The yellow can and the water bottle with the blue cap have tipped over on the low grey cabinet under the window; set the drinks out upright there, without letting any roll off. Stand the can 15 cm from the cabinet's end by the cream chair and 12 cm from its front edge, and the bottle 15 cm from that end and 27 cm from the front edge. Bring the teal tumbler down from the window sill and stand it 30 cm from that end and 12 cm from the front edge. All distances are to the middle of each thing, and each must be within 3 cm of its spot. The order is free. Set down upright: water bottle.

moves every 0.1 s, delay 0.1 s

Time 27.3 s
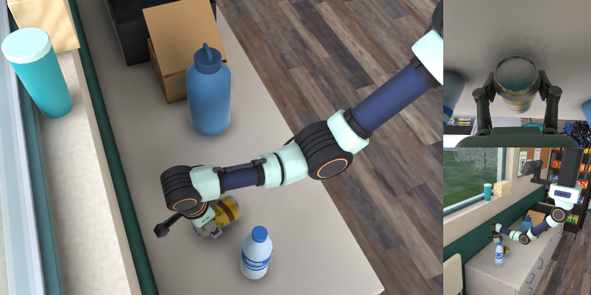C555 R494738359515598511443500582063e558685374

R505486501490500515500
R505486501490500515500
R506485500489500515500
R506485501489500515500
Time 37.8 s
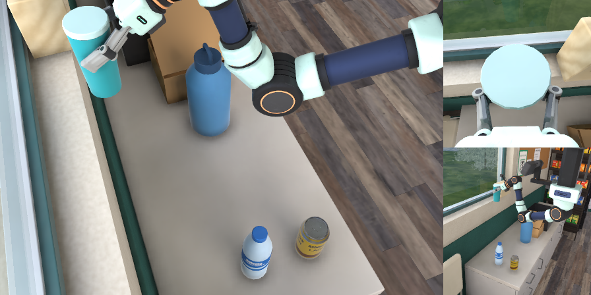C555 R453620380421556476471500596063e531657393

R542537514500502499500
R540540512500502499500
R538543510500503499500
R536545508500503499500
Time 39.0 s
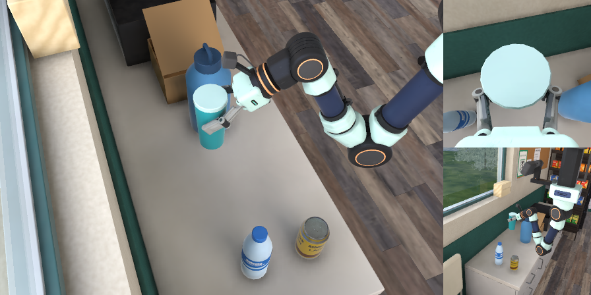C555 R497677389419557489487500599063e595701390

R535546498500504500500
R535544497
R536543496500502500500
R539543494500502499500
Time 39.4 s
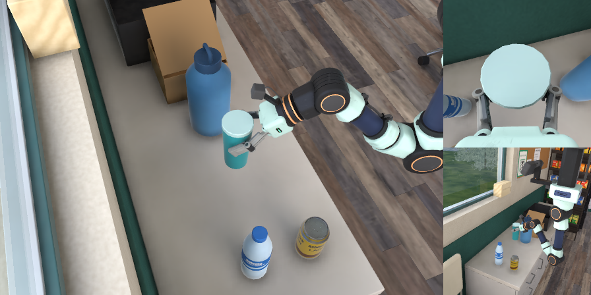C555 R512696387418557493491500600063e626700388

R541540492500502499500
R542537491
R543532491500499500500
R540525490500497500500
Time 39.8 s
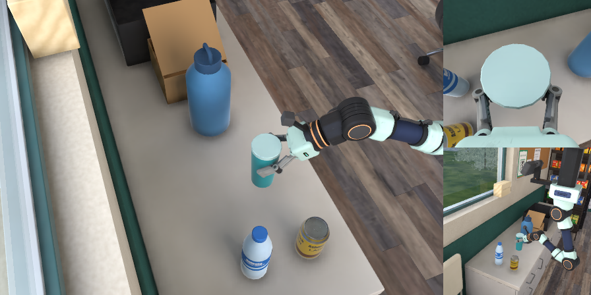C555 R529711384418557494493500600063e652690391

R531516491500496500500
R521509493
R509503496499498500500
R503501499
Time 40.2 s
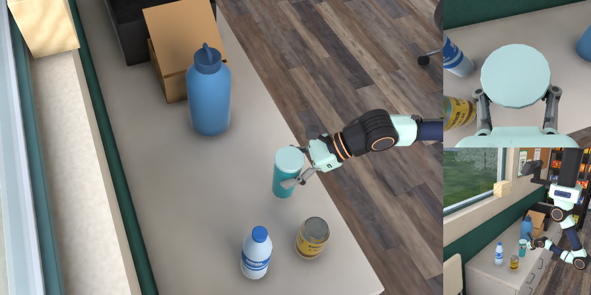C555 R539716381418557491489500599063e662683395

hold
hold
R499505500
R499511499501500500500
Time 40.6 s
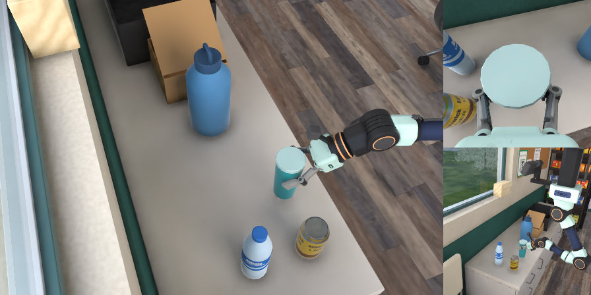C555 R539717381419557490488500599063e663683395

R499515500
R500517500
R500516500
R500512500
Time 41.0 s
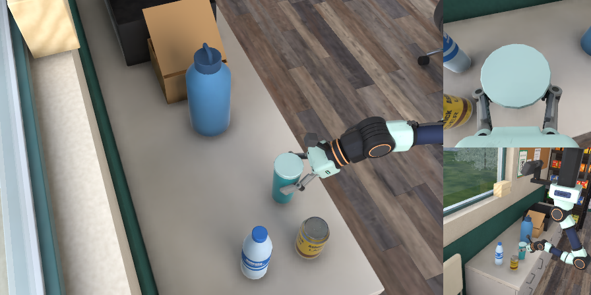C555 R539724381418557491488500599063e662684395

R501508500
R501505500
hold
R500501500
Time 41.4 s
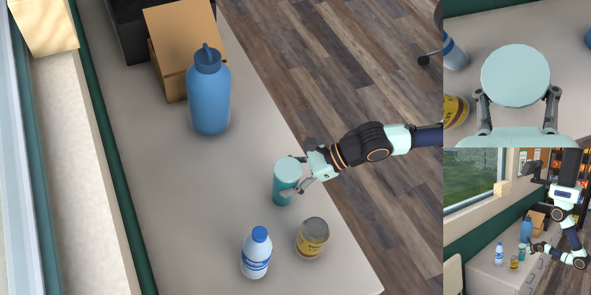C555 R539726381419557491488500599063e662684395

hold
hold
R500500500500500500533
hold
R499499500
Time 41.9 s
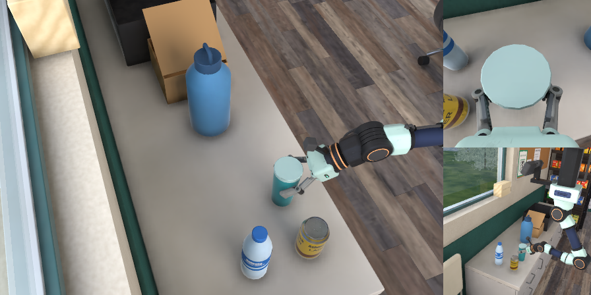C555 R539726381418557491488500599072e662684395

hold
R500499500
hold
hold
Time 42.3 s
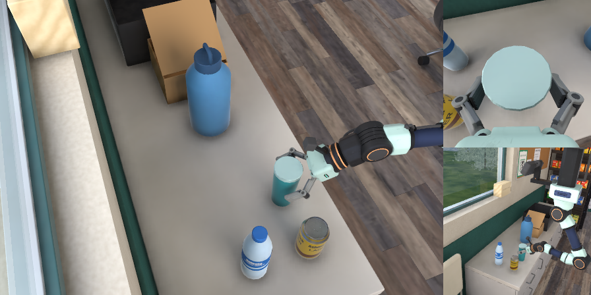C555 R539726381418557491488500599096e662684395

hold
hold
R500496500e500496500
R500490500e500490500
R500483500e500483500
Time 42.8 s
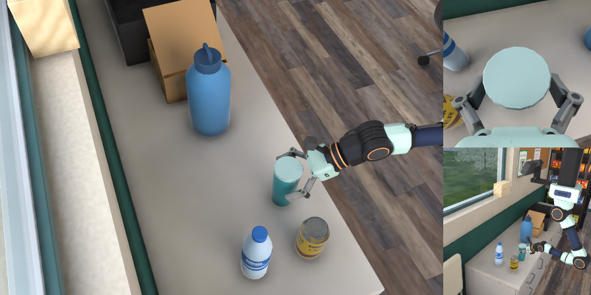C555 R539724381418557491488500599096e662682395

R500477500e500480500
R500474500e500479500
R500476500e500479500
R500479500e500479500
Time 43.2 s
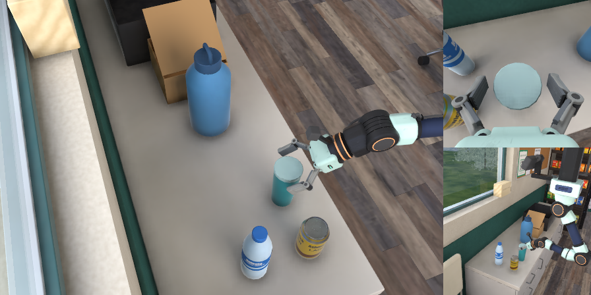C555 R539714381418557491488500599096e662673396

R500480500e500479500
R500479500e500479500
R500480500e500480500
R500480500e500480500
